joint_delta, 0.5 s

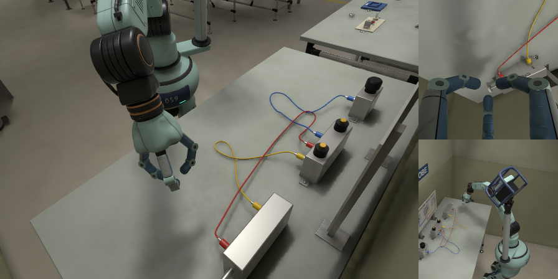R joints 18 33 75 17 48 -75, 629 -163 1020, 33 7 -94, 62 73 27, 30, tips 0 -23 132, 20 11 132, -20 11 132. Torso joints 269. Camera 941 -205 1430, -66 26 -71, 42 90 -6

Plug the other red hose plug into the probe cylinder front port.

R518456531504522485501t500501500i499500500m500500500
